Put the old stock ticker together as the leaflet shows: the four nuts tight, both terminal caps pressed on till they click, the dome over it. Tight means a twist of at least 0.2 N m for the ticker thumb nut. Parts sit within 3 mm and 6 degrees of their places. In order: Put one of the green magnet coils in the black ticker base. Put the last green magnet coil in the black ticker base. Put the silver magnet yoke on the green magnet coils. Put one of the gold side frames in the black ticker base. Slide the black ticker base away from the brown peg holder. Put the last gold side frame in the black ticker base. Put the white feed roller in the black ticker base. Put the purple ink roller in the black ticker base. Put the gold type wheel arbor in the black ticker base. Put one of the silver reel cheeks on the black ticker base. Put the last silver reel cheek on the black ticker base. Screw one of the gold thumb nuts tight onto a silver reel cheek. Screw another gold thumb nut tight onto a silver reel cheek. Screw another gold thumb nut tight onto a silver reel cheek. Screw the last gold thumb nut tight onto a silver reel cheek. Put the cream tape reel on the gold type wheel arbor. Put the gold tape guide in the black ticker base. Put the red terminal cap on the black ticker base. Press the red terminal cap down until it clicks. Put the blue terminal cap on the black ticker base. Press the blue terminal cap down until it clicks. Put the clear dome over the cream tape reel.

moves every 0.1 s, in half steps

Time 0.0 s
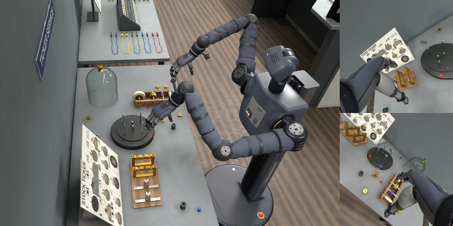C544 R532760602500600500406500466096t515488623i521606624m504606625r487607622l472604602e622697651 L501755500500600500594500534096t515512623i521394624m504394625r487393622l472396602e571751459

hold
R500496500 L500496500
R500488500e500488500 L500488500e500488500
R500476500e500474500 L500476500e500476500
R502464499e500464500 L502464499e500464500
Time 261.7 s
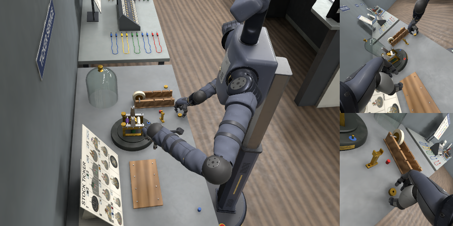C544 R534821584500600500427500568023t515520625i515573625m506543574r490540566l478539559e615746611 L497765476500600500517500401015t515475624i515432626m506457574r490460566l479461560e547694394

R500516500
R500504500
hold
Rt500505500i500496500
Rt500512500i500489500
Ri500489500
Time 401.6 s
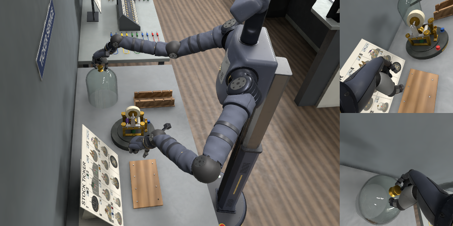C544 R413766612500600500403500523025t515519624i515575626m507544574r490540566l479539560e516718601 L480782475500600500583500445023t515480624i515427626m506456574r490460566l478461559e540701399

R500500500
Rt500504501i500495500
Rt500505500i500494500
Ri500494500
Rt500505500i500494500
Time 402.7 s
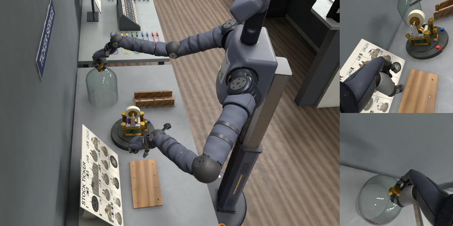C544 R412766612500600500403500523011t515528625i515564626m507544574r490540566l479539560e516718601 L480782475500600500583500445023t515480624i515427626m506456574r490460566l478461559e540701399

Rt501513496i503482495m500500497r500500497l500500497
Rt502518494i504479492l501500497
Ri503481493m500500497r500500497
Rt502518494m500500497r500500497l501501497
Rm500500497
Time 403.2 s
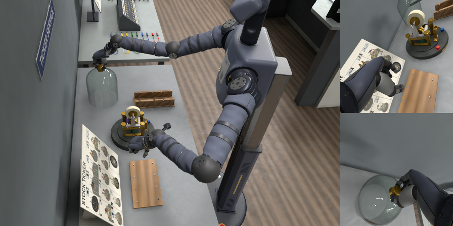C544 R412767612500600500403500523008t515529624i516561625m507544570r490540561l479540555e516718600 L480782475500600500583500445023t515480624i515427626m506456574r490460566l478461559e540701399

Rm500500497r500500497
Rt501518495m500500497r500500497l500500498
hold
Rm500500497r500501498l500501498
hold
Rm500500497r499501499l500501499
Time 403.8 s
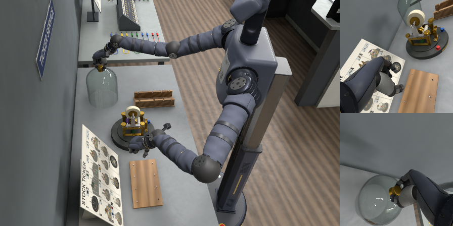C544 R412767612500600500403500523008t515529624i516560625m507544565r491541558l479541552e516718601 L480782475500600500583500445023t515480624i515427626m506456574r490460566l478461559e540701399

R502494499
Rm500501498r500501499l500501499
hold
hold
R502476499t502519494r499501499
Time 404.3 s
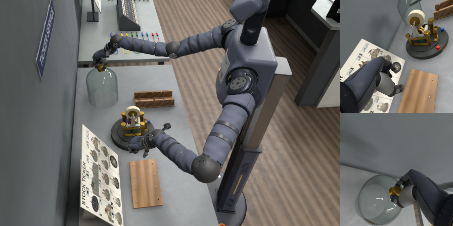C544 R413766612500600500403500523009t515529624i516560625m507545562r490542557l478542551e516719601 L480782475500600500583500445023t515480624i515427626m506456574r490460566l478461559e540701399

R502456499
R500428500
R502406499
R502390499
R503390497499498498500
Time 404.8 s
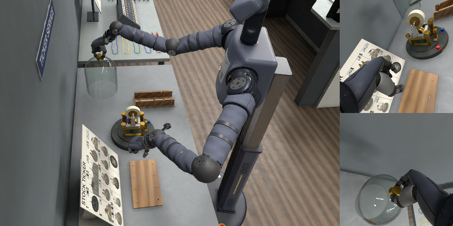C544 R413744612500600500403500523008t515529624i516560625m507545562r490542556l478542551e515715602 L480782475500600500583500445023t515480624i515427626m506456574r490460566l478461559e540701399

R508390488499494498500
R517394478500492500500
R530406462500484500500
R543416446500476500500
R554436431499472498500
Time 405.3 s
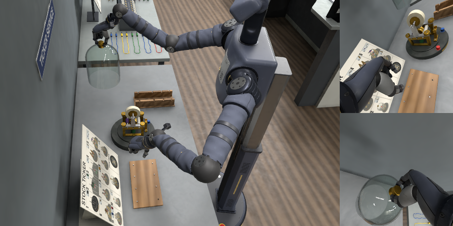C544 R420719603499600500400499509008t515529624i516560625m507545562r490542556l478542551e513711603 L480783475500600500583500445023t515480624i515427626m506456574r490460566l478461559e540701399

R560454420499468498500
R563466415499464498500e512520502
R563472415499464498500e513516510
R563474416499464498500e508514499
R565474416499464498500e506508500
